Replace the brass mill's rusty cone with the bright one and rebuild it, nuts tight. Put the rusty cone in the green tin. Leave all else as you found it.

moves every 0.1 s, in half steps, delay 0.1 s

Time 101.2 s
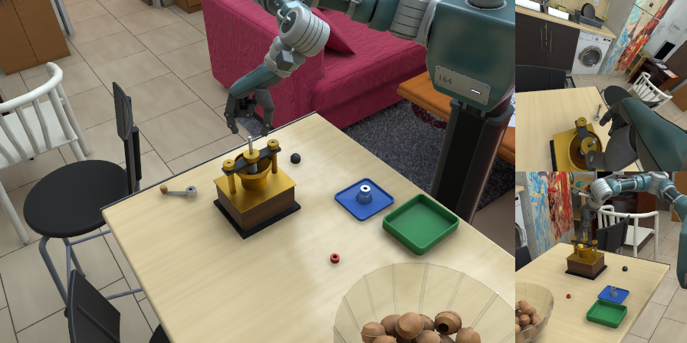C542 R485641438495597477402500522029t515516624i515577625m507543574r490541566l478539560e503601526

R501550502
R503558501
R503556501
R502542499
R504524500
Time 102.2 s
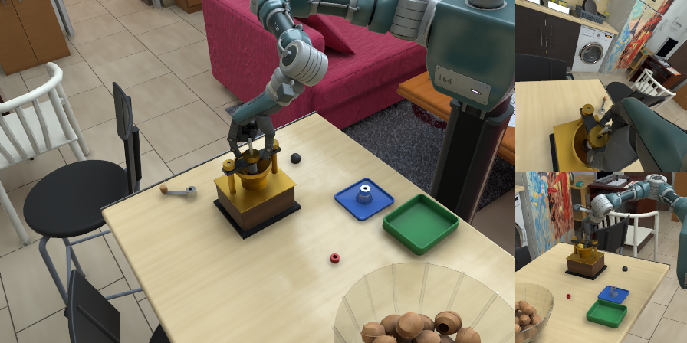C542 R485658439495597477402500522029t515516624i515577625m507543574r490541566l478539560e502607526

Rt500505500i500494500
Rt500505499i501495499m500500499r500500499l501500499
Rt500509498i501492498m500500497r500500497l501500497
Rt500511498i501490498
Rt501510498m500500497r500500497l501500497
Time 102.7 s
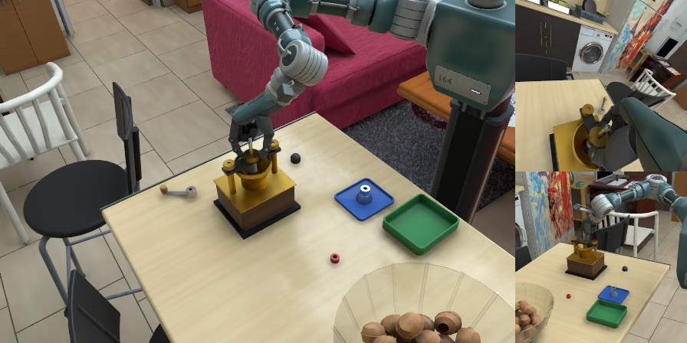C542 R485658439495597477402500522018t515523624i515570625m507543572r490540564l479539558e502607526

Rm500500497r500500497l501500497
Rt502510498i501490498m500500497
Rm500500497r500500497l500500498
Rm500500497l500500498
Rm500500497r500501497l500500498
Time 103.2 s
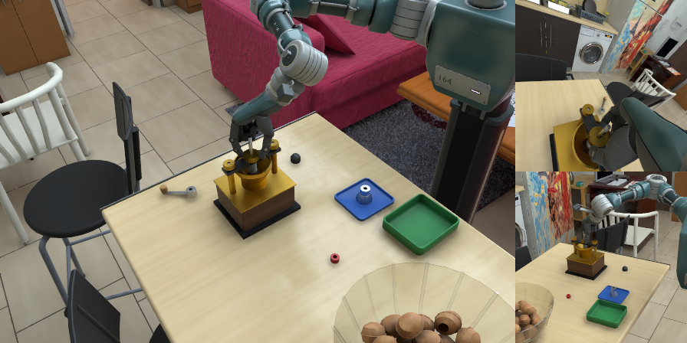C542 R485658439495597477402500522018t515524624i515570625m507543567r490540560l479539554e502607526

R502486499
R502468499m500501498r500501498l500501498
R504448500
R504436500e506472499
R504432498m500501498r499501499l500501499e506470499
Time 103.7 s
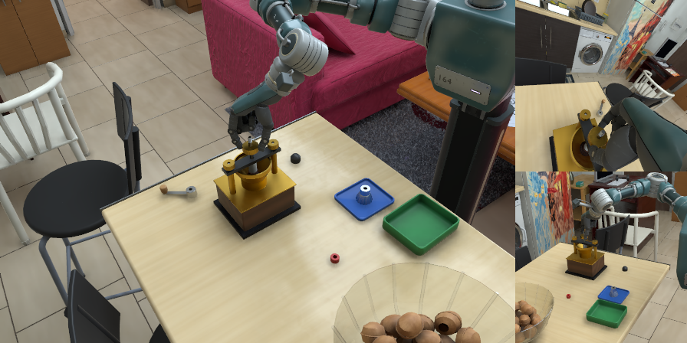C542 R485650439495597477402500522018t515524624i515569625m507544564r490541557l479540552e502605526

R507440497e506474495
R520458491
R538478481500502500500
R558504468500504500500
R572530461500506500500
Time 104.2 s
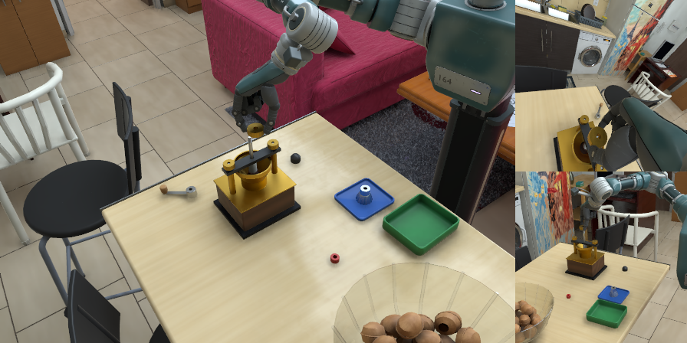C542 R490639436495597477403500523019t515524624i515570625m507545562r490542556l478541551e503599524

R578550459500508500500e498504431
R578562459500508500500e501508423
R574570460500508500500
R570578465500508500500
R560584469500508500500
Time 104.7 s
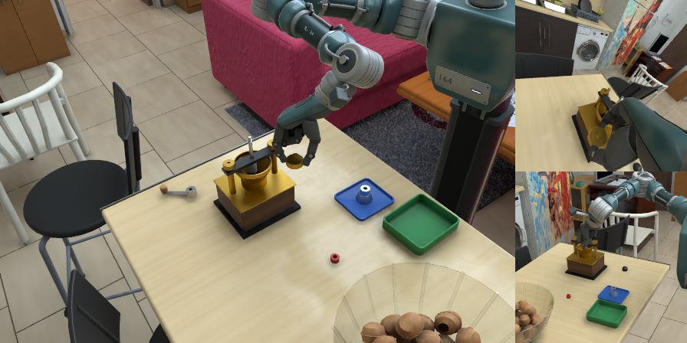C542 R509655425493597477404500530019t515524624i515569625m507545562r490542556l478541551e503600505

R556590473500508500500
R547594477500508500500e508548439
R539596480500508500500e510548445
R528590485500506500500
R520580491500504500500
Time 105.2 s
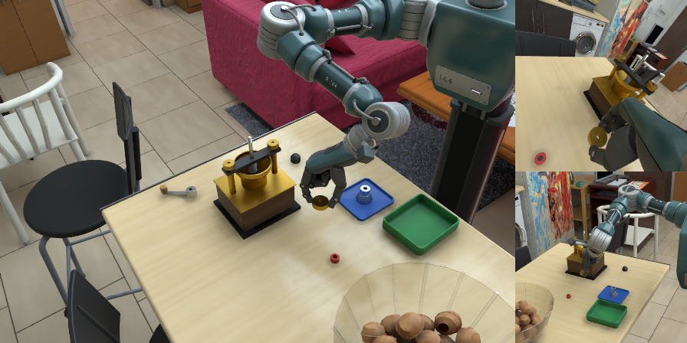C542 R521679419491597478407500537019t515524624i515569625m507545562r490542556l478541551e505613487

R510564498
R506550499
R504536500
R504526498e502510495
R502516499
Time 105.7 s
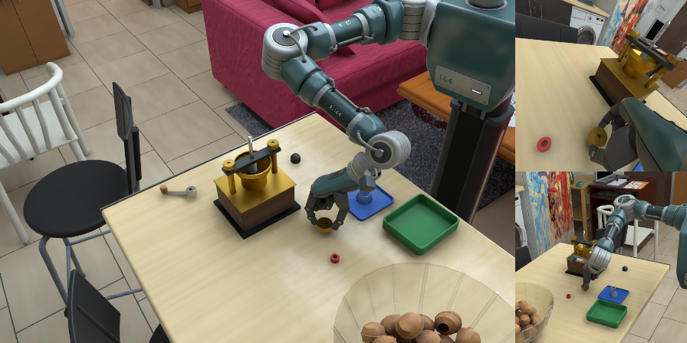C542 R522694418491597478407500538019t515524624i515569625m507545562r490542556l478541551e507623482

R502508499t501508499i501493499r500501500
R503504501t500503500i500498500
R503502501500502500500t500499500i500501500r500499500
Rt500498500r500499500
Rt500497500i500501500
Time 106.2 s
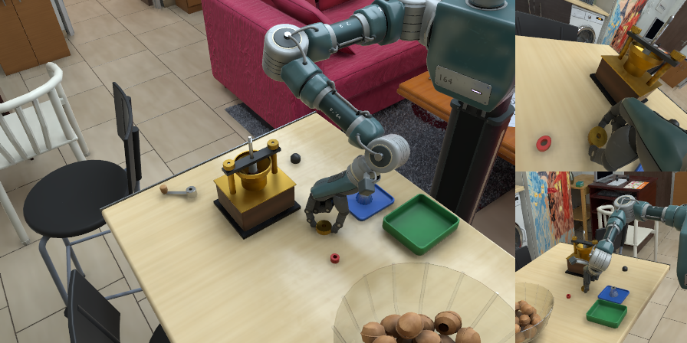C542 R522696418491597478408501539020t515524624i515572625m507545562r490542556l478541551e507624482

Rt500497500i500502500
Rt500493500i500504500m500499502r500500501l500499501
Rt499492500i500506500m500499506r500498503l500499503
Rt499492500i500506500m500500507r500499506l501498506
Rt499493500i500505500m500500506
Ri500504500m500500506r500500503
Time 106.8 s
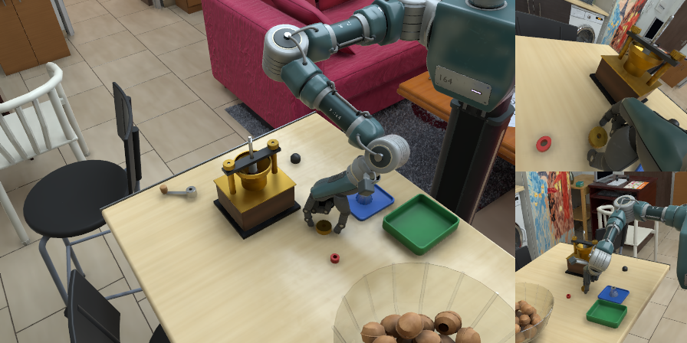C542 R522696418491597478408500539030t515517624i515578625m507544569r490540561l478539555e507624482

Rt500496501r500500502l500500502
Rt500499501i500499500m500500503r500500504l500500503
Rt500504500i500496500r500500503
Rt501509499i501491499m500500498r500501500l501501500
Rt501511499i501491499m500500497r500500498l501500498
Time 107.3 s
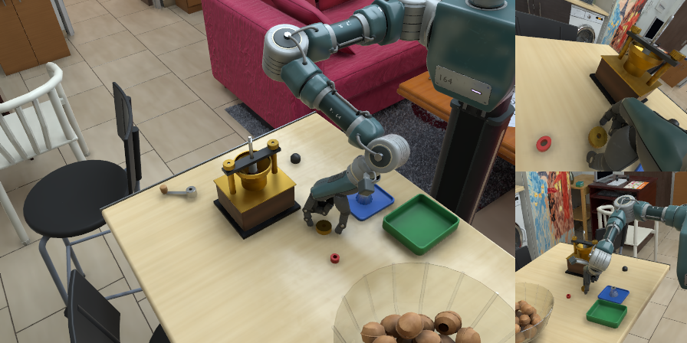C542 R522696418491597478408501539030t515516624i515578625m507544574r490540566l478539559e507624482

Rt500505500i500497500
Rt499495501i499505501m500500501r500499500l500500501
Rt499490501i499510501m500500503r500500502
Rt499489501
Rt499489500i500506500l500500501
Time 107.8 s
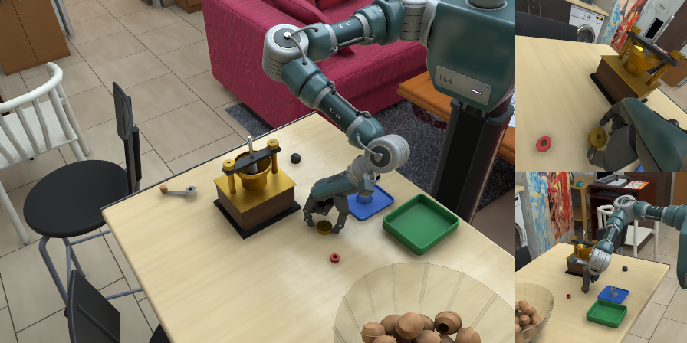C542 R522696418491597478408501539028t516518624i515579625m507544573r490540565l479539559e507624482

Rt499490500i501502500r500500501
Rt499492500
R504500500t499494500
R504488500
R504470500t499502500i499497500
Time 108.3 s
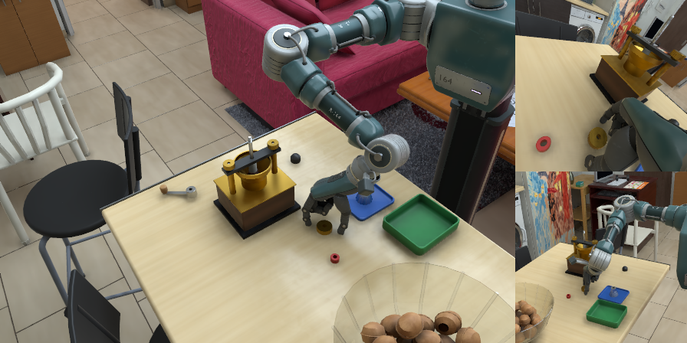C542 R522696418491597478408501539040t515508624i516582625m507544574r490540566l479539560e507624482

R501444502501504502500t500511500i499492500
R496424506504510500500t501512500i500495500e500458504
R487408515507518497500t500510500i500495500e500432511
R477400523511526495500t500503500i500496500e508404512
R468402532512532492500t500502500e514388518
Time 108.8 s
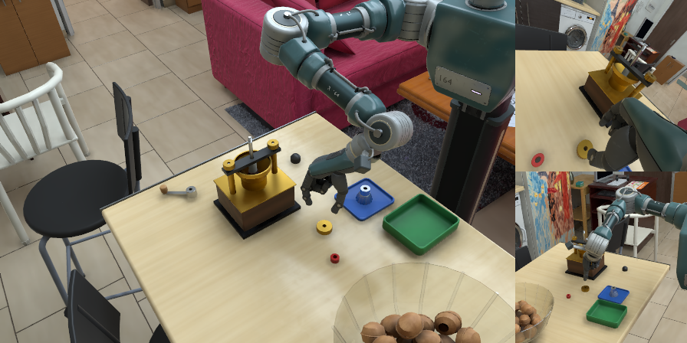C542 R520678420491598482412500547025t515519624i515575625m507544574r490540566l479539560e507614483

R462408539512532492500t500502500i500496500e519388529
R456414548512532492500t501507499i501492499m500500498r500500498l500500498e523394538
R450420555511532491500t500501500i500499500m499500500r499500500l501500500e527404541
R446428557511532491500i500502500r500500501e528416542
R445438558509530491500r500500501l500500501e521442541
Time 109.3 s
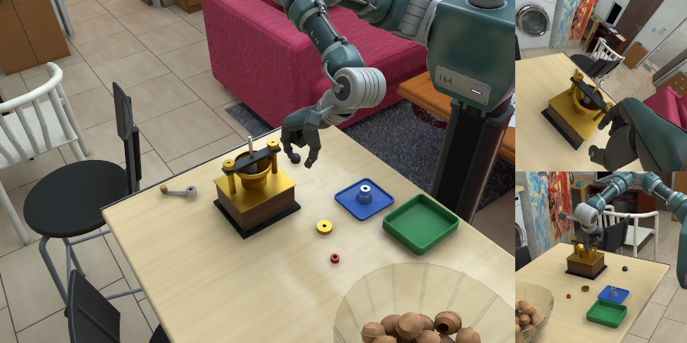C542 R508655433495600494429501571019t515523624i515569625m506544573r490540565l479539559e512586492

R449456553508524492500m500500501e507472541
R458476547506518495500
R472498535504510498500
R485510520502504499500
R497514508
